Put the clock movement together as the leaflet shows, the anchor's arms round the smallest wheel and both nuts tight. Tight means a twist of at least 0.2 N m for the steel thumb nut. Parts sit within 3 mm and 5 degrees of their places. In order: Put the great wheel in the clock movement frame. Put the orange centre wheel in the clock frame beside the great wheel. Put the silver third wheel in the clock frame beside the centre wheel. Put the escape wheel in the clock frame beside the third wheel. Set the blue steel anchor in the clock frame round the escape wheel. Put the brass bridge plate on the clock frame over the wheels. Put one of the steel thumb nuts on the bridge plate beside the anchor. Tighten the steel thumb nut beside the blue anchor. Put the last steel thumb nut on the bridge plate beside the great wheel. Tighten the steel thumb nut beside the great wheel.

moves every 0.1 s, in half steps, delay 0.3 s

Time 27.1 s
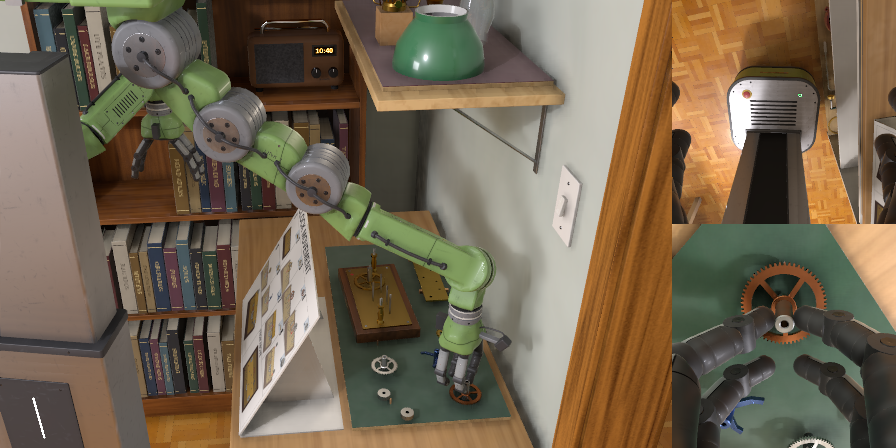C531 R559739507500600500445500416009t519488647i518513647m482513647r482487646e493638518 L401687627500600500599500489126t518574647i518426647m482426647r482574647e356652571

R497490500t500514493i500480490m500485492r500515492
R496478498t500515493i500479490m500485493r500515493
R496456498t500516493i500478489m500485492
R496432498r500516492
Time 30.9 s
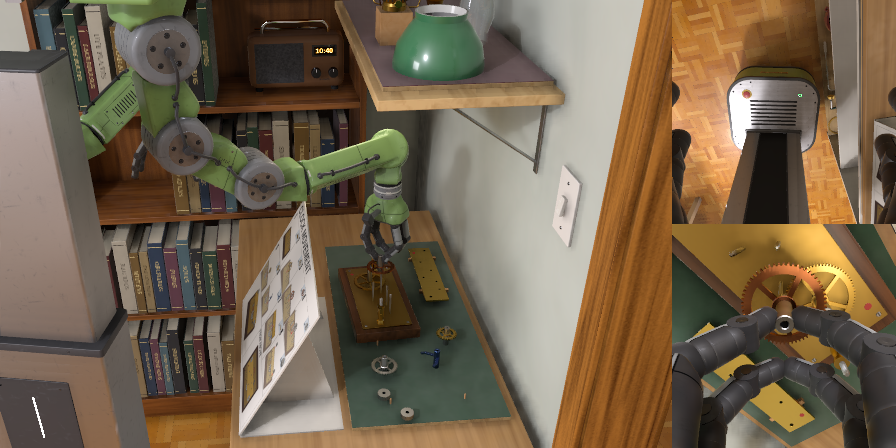C531 R528718587500600500415500553006t519490646i518512646m482505644r482494644e461652548 L401687627500600500599500489126t518574647i518426647m482426647r482574647e356652571

R502504496
R500508497
R498512497
R496522498
R496530498
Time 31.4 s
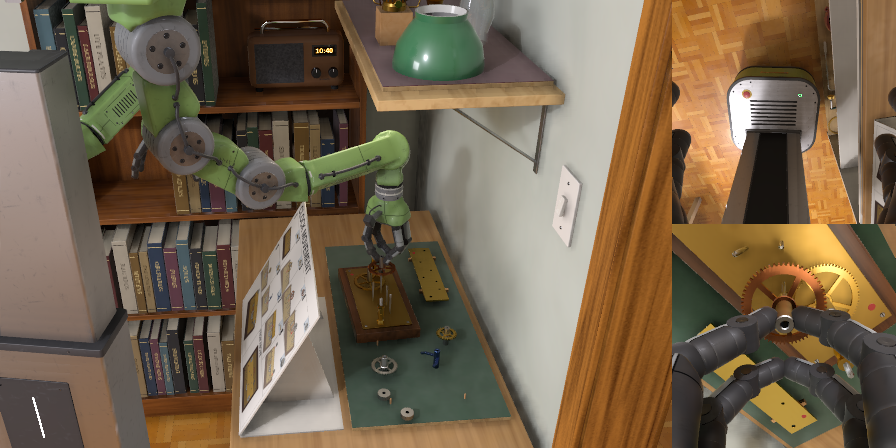C531 R529719586500600500415500553006t519490646i518512646m482505644r482494644e462652548 L401687627500600500599500489126t518574647i518426647m482426647r482574647e356652571

R499534498
R499534498
R499530498
R497524500
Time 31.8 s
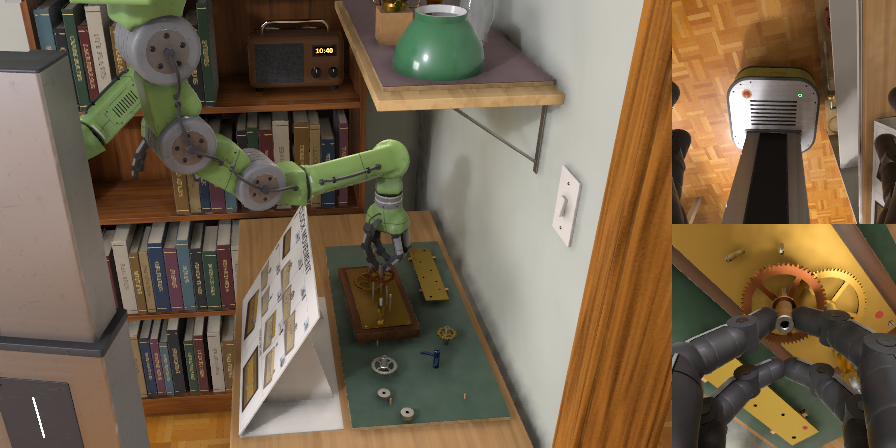C531 R529726586500600500415500553006t519490646i518512646m482505644r482494644e462654548 L401687627500600500599500489126t518574647i518426647m482426647r482574647e356652571

R496516498
R498508497t500508497i500487495m500493497r500507497
R499502498t500503499i500496498m500498499r500502499
Rt500499500i500501500m500501500r500499500
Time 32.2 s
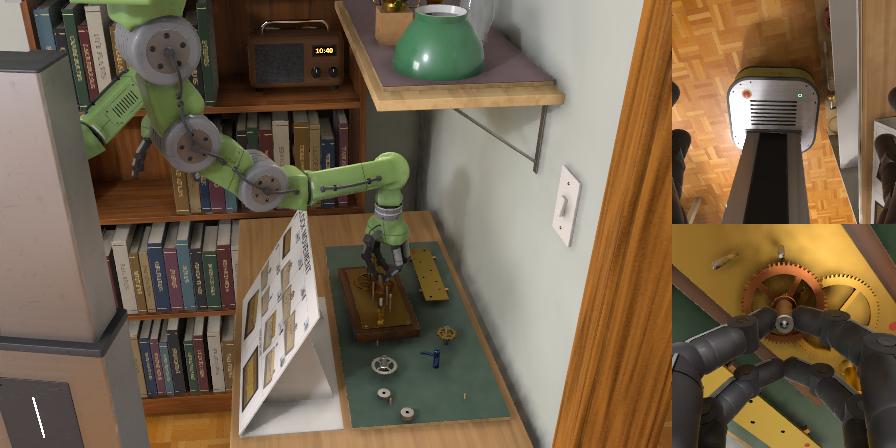C531 R529732586500600500415500553006t519490646i518512646m482505644r482494644e463654548 L401687627500600500599500489126t518574647i518426647m482426647r482574647e356652571

Rt500499500m500501500r500499500
Rt500498500i500502500m500502500r500498500
Rt500498500i500502500m500502500r500498500
Rt500495500i500505500m500506501r500494501
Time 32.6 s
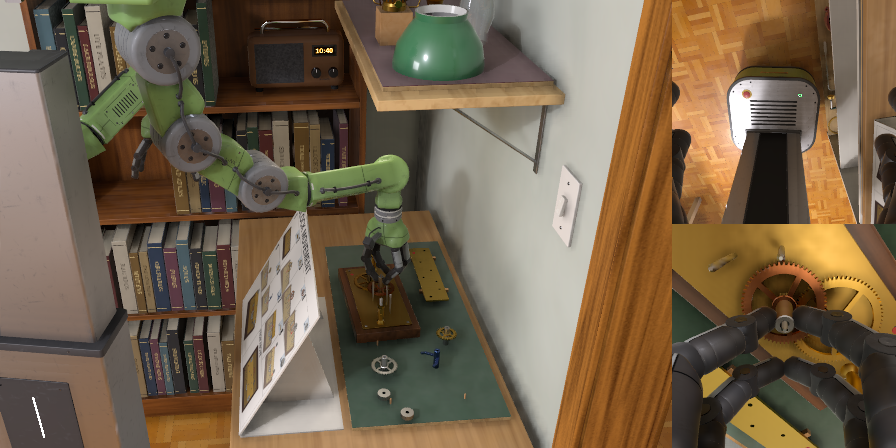C531 R529732586500600500415500553009t519488647i518513647m482507644r482492644e463654548 L401687627500600500599500489126t518574647i518426647m482426647r482574647e356652571

Rt500495500i500504500m500508502r500493502
Rm500508502r500493502
Rt500498500m500506501r500495501
Rr500496501
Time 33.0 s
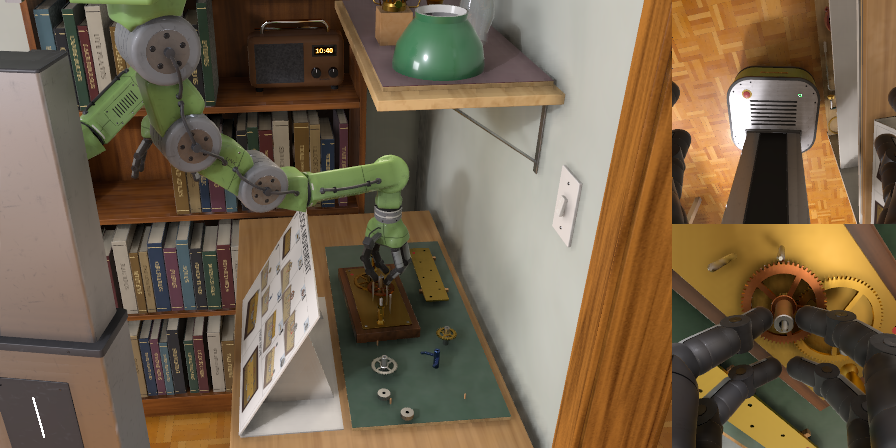C531 R529732586500600500415500553017t519484647i518517647m482512645r482488645e463654548 L401687627500600500599500489126t518574647i518426647m482426647r482574647e356652571

hold
Rm500501500
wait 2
R499484498
R498468497
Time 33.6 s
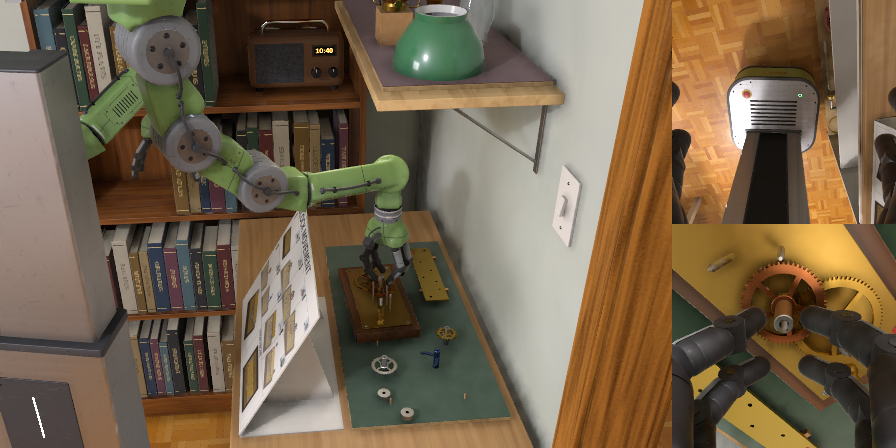C531 R529732586500600500415500553020t519482647i518518647m482518646r482482647e463654548 L401687627500600500599500489126t518574647i518426647m482426647r482574647e356652571

R496450495500498500500
R495440486500494500500
R496442462500484500500
R494456436498472501500
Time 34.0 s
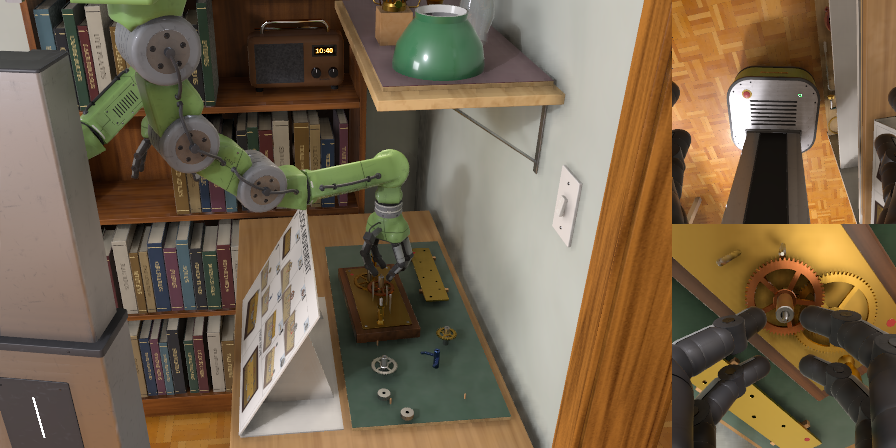C531 R529726586500600500415500553020t519482647i518518647m482518646r482482647e462654548 L401687627500600500599500489126t518574647i518426647m482426647r482574647e356652571

R490476419498464501500
R490488412498462501500
R490498409498462501500
R493502409500460500500
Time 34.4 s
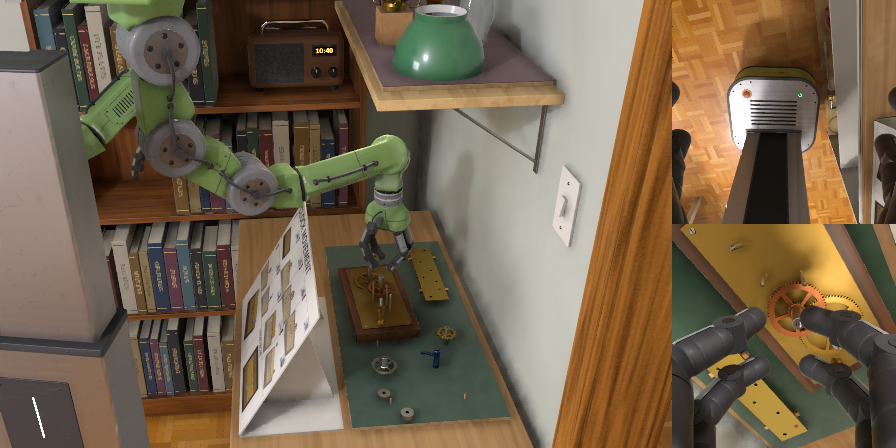C531 R528717575501600500407500537020t519482647i518518647m482518646r482482647e457654542 L401687627500600500599500489126t518574647i518426647m482426647r482574647e356652571

R490504409500460500500
R490502409497462500500
R488502410497462500500
R490504409499460498500
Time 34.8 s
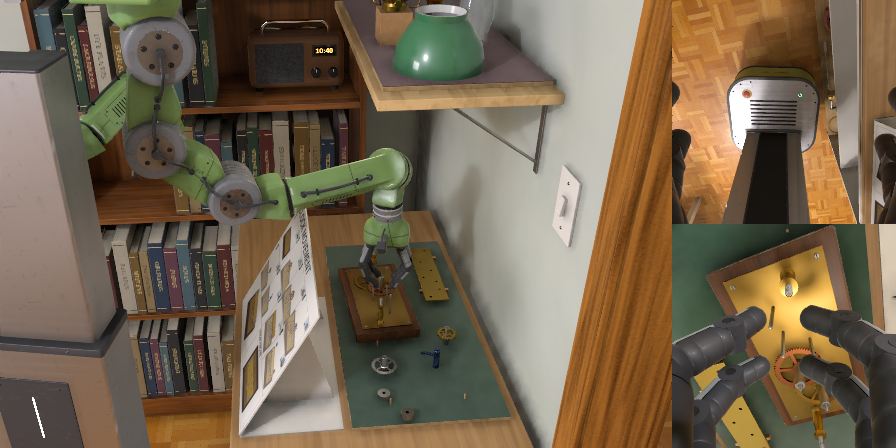C531 R526717556500600501400500509020t519482647i518518647m482518646r482482647e451655535 L401687627500600500599500489126t518574647i518426647m482426647r482574647e356652571

R490514409500460500500
R492526415498464501500
R491544433497472500500
R494556456499482498500
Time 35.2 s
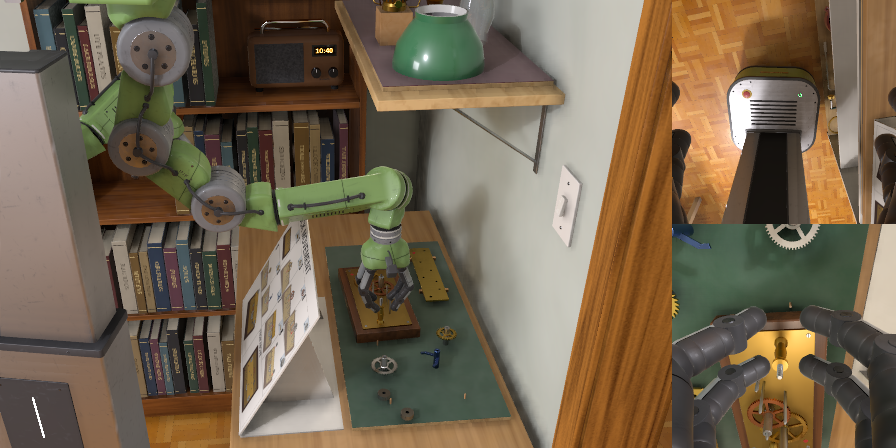C531 R525719537500600501402501480020t519482647i518518647m482518646r482482647e447655530 L401687627500600500599500489126t518574647i518426647m482426647r482574647e356652571

R496552478499490498500
R499538493
R498522497
R497510500
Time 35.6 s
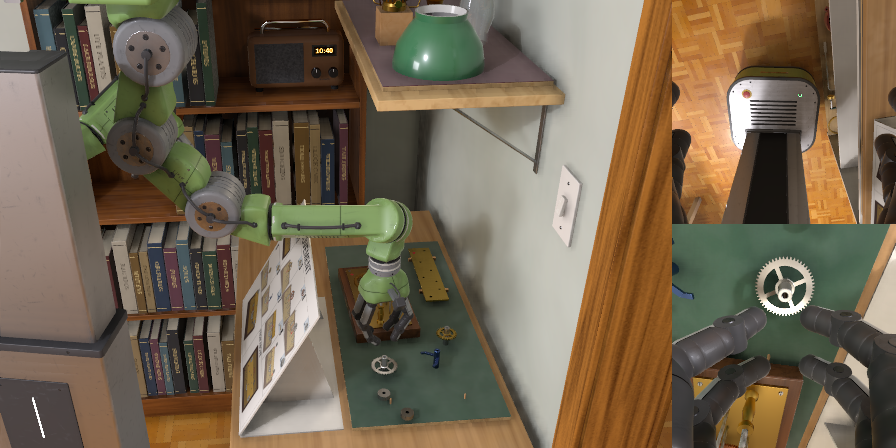C531 R524730527500600500406500465020t519482647i518518647m482518646r482482647e447657529 L401687627500600500599500489126t518574647i518426647m482426647r482574647e356652571

hold
hold
hold
hold
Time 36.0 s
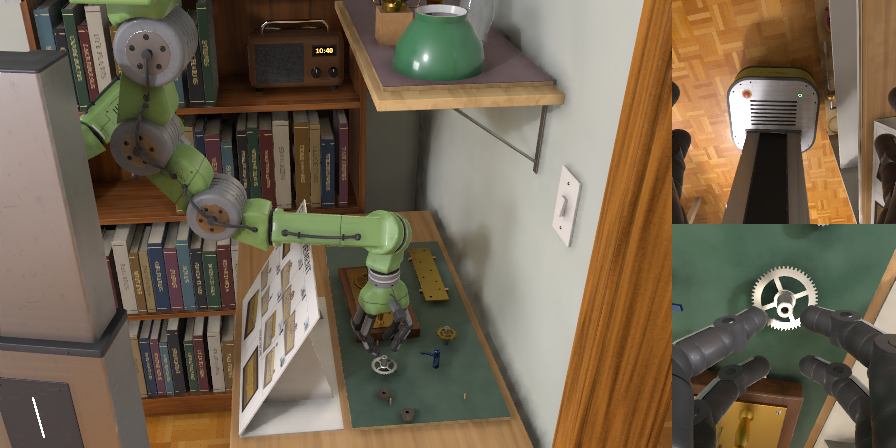C531 R524733527500600500406500465020t519482647i518518647m482518646r482482647e447658529 L401687627500600500599500489126t518574647i518426647m482426647r482574647e356652571

R499500498
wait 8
R497506500
R496514498
R496520498
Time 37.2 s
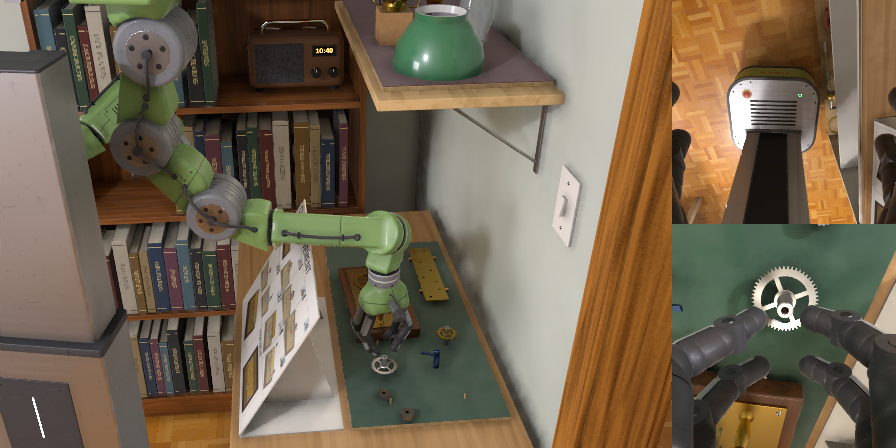C531 R524733526501600500406500465020t519482647i518518647m482518646r482482647e447658529 L401687627500600500599500489126t518574647i518426647m482426647r482574647e356652571

R497520500
R497516500
R499510498
R499506498
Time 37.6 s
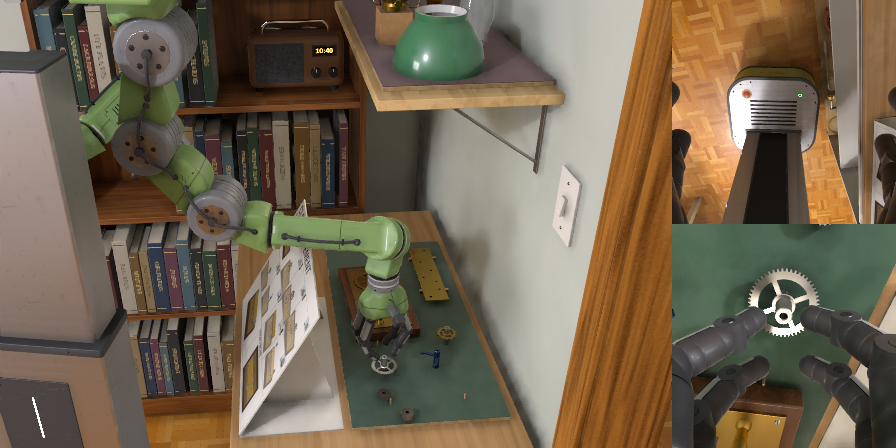C531 R523737527500600500406500465020t519482647i518518647m482518646r482482647e447659529 L401687627500600500599500489126t518574647i518426647m482426647r482574647e356652571

hold
hold
hold
R499500498t500505500i500495500m500496500r500505500
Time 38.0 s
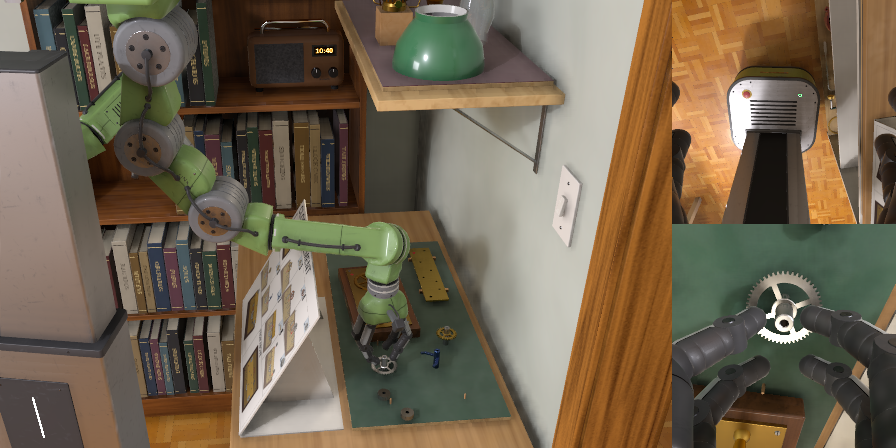C531 R523739527501600500406500465020t519482647i518518647m482518646r482482647e448659529 L401687627500600500599500489126t518574647i518426647m482426647r482574647e356652571

hold
Rt500505500i500495500r500505500
Rt500505500i500495500m500496500r500505500
Ri500496500m500496500r500504500
Rt500501500i500499500m500496500
